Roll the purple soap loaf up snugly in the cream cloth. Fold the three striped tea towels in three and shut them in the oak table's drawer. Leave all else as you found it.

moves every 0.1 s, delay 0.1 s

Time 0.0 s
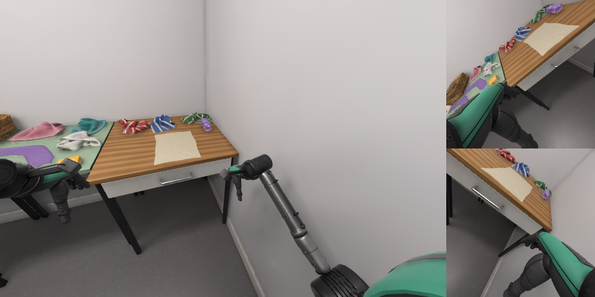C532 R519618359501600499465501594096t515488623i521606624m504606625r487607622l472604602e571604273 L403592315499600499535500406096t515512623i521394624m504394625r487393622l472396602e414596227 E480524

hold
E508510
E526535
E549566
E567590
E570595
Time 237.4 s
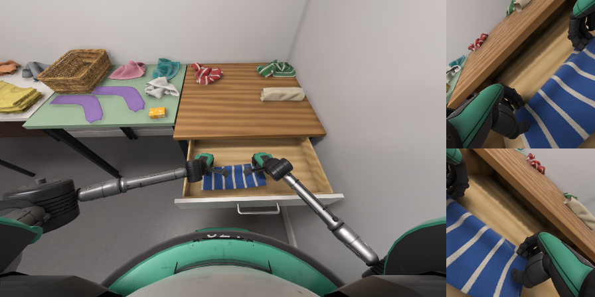C555 R541660330500600500486500599032t515523625i521570625m504571625r488571622l473573609e590597235 L484660328500600500487500401031t515476625i521430625m504430625r487429621l472427609e410580267 E500552

R500506501 L500506501
R500504501 L500505500
R500503501 L500503500
hold
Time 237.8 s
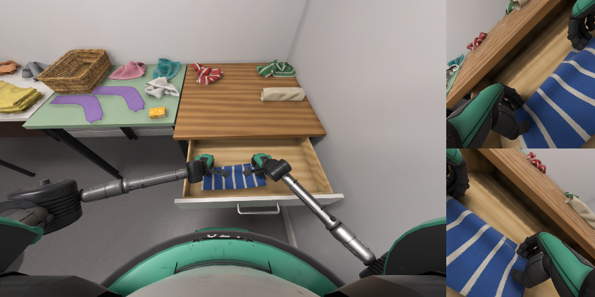C555 R541662331500600500486500599032t515524625i521570625m504571625r488571622l473573609e589597236 L484662328500600500487500401032t515476625i521430625m504430625r487429621l472427609e411581267 E500552

R500500500
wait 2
Rt500496500i500503500m500503500r500503500l500503500 Lt500504500i500496500m500496500r500497500l500496500
R500500501t500491500i500509500m500509500r500509500l500509500 L500500501t500508500i500492500m500492500r500492500l500492500
R500500502t500490500i500509500m500509500r500509500l500509500 L500500502
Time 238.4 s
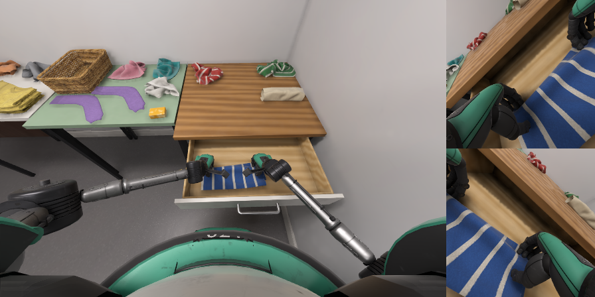C555 R541662331500600500486500599035t515522625i521572625m504572625r487573622l473574610e589597236 L484662328500600500487500401035t515478625i521428625m504428625r487427621l472425610e411581267 E500552

R500500503i500507500m500507500l500507500 L500499503
R500500503 L501499503
R499499503
R499499502 L500500502
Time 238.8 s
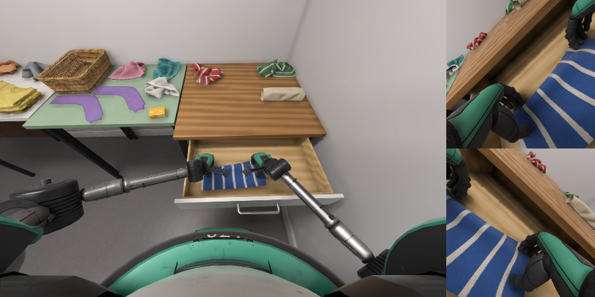C555 R541662332500600500486500599051t515514625i521580625m504580625r487580622l473583610e589597237 L484662329500600500487500401047t515484625i521422625m504422625r487421621l472420609e411581267 E500552

R500500502 L500500502
R500500502 L500500502
hold
R500500501 L500499501
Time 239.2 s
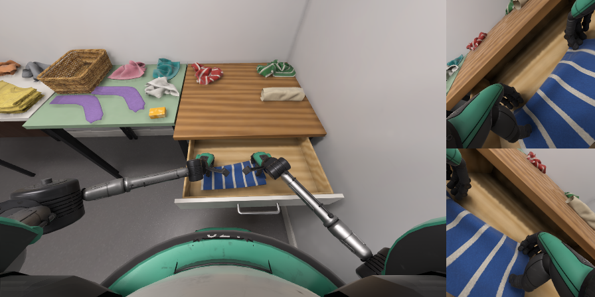C555 R541662333500600500486500599052t515513625i521580625m504580625r487580622l473583610e588597237 L484663330500600500487500401047t515484625i521422625m504422625r487421621l472420609e412581268 E500552

hold
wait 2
R500494500 L500495500
R500488500 L500489500
R500485500 L500485500e494493504
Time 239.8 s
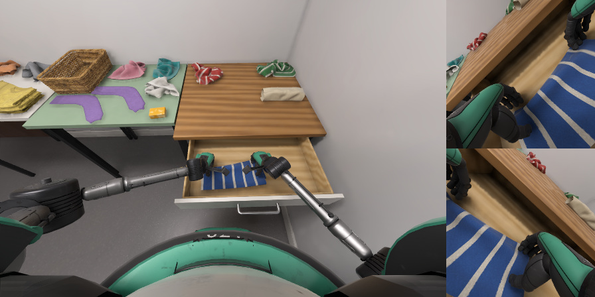C555 R541661333500600500486500599052t515513625i521580625m504580625r487580622l473583610e588597237 L484661330500600500487500401047t515484625i521422625m504422625r487421621l472420609e412581268 E500552

R500486499e507496502 L500485500
R500486500e507496502 L500486500
R500487500500499500500 L500487500
R500491500 L500491499
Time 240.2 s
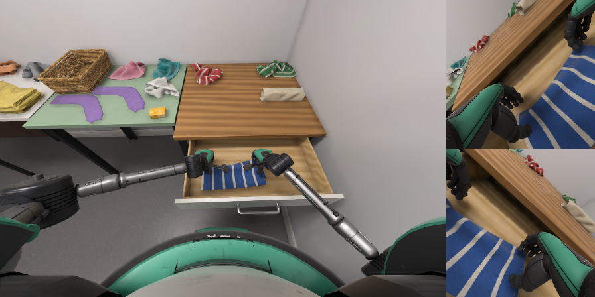C555 R541655333500600500486500599052t515513625i521580625m504580625r487580622l473583610e591596238 L485655330500600500487500401047t515484625i521422625m504422625r487421621l472420609e410579269 E500552

hold
hold
hold
R500501499499500500500 L501501498499500500500
R501502497497500500500 L503501495497500500500
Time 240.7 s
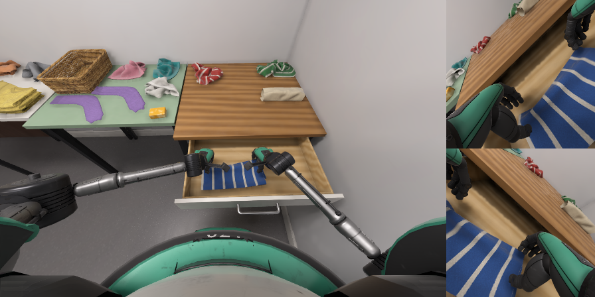C555 R541654333500600500485500599052t515513625i521580625m504580625r487580622l473583610e592596238 L484654330500600500487500401047t515484625i521422625m504422625r487421621l472420609e409578269 E500552

R503503495495500499500 L505502492495500501500
R504503494494500499500 L506503490493500501500
R502505494495500499500 L504505491
R501507495497500500500 L502506493
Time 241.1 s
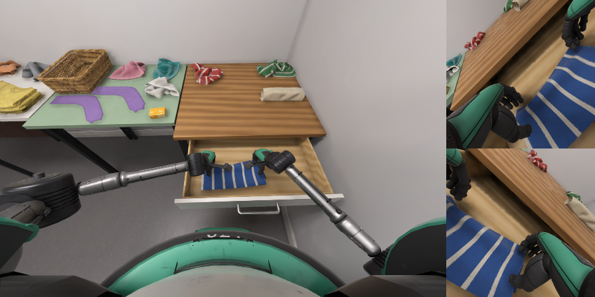C555 R542655331501600493485507599052t515513625i521580625m504580625r487580622l473583610e592595239 L486655327499600492487492401047t515484625i521422625m504422625r487421621l472420609e410579270 E500552

R500508496 L500507494499500500500
R500508496 L500507494
R500507496 L500508495
R500507497 L500508496
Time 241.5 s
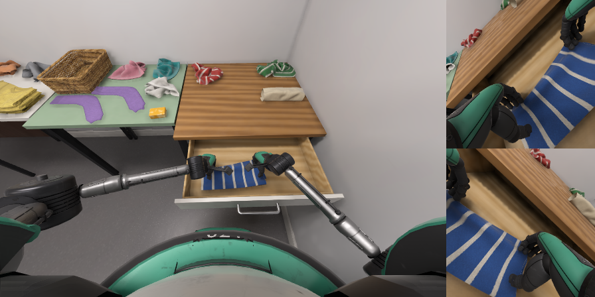C555 R543658329501600491485509598052t515513625i521580625m504580625r487580622l473583610e592596239 L487658324499600491487491401047t515484625i521422625m504422625r487421621l472420609e411580269 E500552

R500507497 L500507497
R500506497 L500507496
R500505495 L500506496
R500504494 L500505495
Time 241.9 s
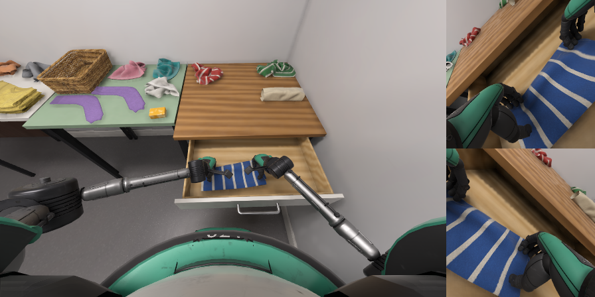C555 R543661328501600491485509598052t515513625i521580625m504580625r487580622l473583610e591596237 L487661322499600491487491401047t515484625i521421625m504422625r487421621l472420609e411581268 E500552

R500502491 L500502495
R500501489 L500501494
R500501488 L500501494
R500500488 L500501494
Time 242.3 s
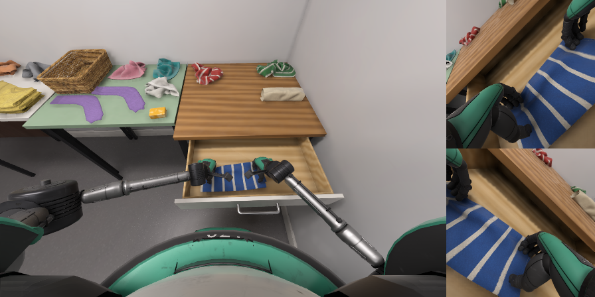C555 R543662324501600492485508598052t515513625i521580625m504581625r487580622l473583610e592596235 L487662320499600491487491401047t515484625i521421625m504422625r487421621l472420609e411582267 E500552

R500500487 L500500494
R500500487 L500500494
R501501488 L500500494
R501501488 L501500494
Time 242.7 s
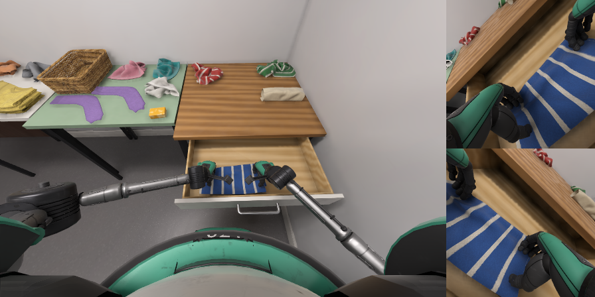C555 R543662319501600492485508599052t515513625i521580625m504581625r487580622l473583610e594595231 L487662318499600491487491401047t515484625i521421625m504422625r487421621l472420609e411582266 E500552

R500500490 L501500495i500501501
R500500492m500499500 L500500496
hold
Li500501500
